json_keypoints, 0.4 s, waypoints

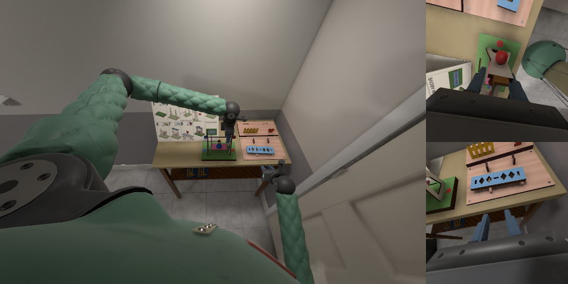R 616 -99 62, 69 33 -64, 42 -91 0, 33. L 672 170 154, 0 0 -100, -92 -39 0, 48. Base. Head 23 52. Camera 130 32 818, 56 24 -79, 39 -92 0
{"right": {"points": [532.5, -138.7, 138.7, 604.4, -75.2, 61.9, 627.1, -123.6, 61.7]}, "left": {"points": [671.5, 169.1, 273.7, 640.4, 156.2, 153.6, 702.7, 182.8, 153.7]}, "base": [0.0, 0.0, 0.000], "head": [0.406, 0.903]}

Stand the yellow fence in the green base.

{"right": {"points": [532.3, -138.5, 139.1, 604.2, -75.0, 62.2, 626.9, -123.4, 62.0]}, "left": {"points": [671.4, 170.1, 277.4, 640.3, 157.2, 157.3, 702.6, 183.8, 157.4]}, "head": [0.404, 0.902]}
